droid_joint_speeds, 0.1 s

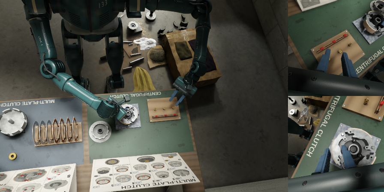R joints 67 -6 -66 49 -95 86 -78, 480 124 876, -31 41 -86, 80 60 0, 29. L joints 67 84 -81 97 -65 43 -46, 483 388 915, 46 -46 -76, -70 -71 1, 29. Torso joints 391. Base. Camera 870 35 2036, -35 17 -92, 13 98 13

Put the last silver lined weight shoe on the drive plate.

[0.00, 0.00, 0.00, 0.00, 0.00, 0.00, 0.00, 0.66, 0.00, 0.00, 0.00, 0.00, 0.00, 0.00, 0.00, 0.74, 0.000, 0.000, 0.000, 0.00]
